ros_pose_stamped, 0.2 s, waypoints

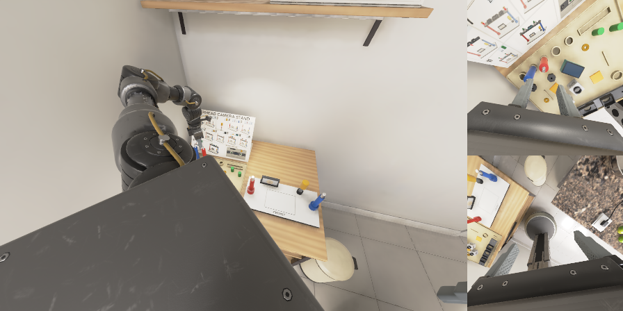R 351 -160 536, 0 0 -100, 0 -100 0, 110. L 273 736 195, 0 -1 -100, -13 -99 1, 47. Base. Head 58 49. Camera 92 67 833, 35 56 -75, 85 -53 0
right_pose: {position: {x: 0.3512, y: -0.1600, z: 0.5364}, orientation: {x: -1.000, y: 0.000, z: 0.000, w: 0.001}}
right_gripper: {position: 0.1100}
left_pose: {position: {x: 0.2733, y: 0.7355, z: 0.1953}, orientation: {x: 0.998, y: -0.065, z: 0.000, w: 0.003}}
left_gripper: {position: 0.0467}
base: {forward: 0.0000, left: 0.0000, turn_left: 0.000}
head: {pan: 1.008, tilt: 0.848}

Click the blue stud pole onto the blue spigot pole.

right_pose: {position: {x: 0.3515, y: -0.1601, z: 0.5363}, orientation: {x: -1.000, y: 0.000, z: 0.000, w: 0.001}}
left_pose: {position: {x: 0.2591, y: 0.7731, z: 0.1901}, orientation: {x: 0.998, y: -0.061, z: 0.000, w: 0.002}}
base: {forward: -0.0001, left: 0.0000, turn_left: 0.000}
head: {pan: 1.006, tilt: 0.849}
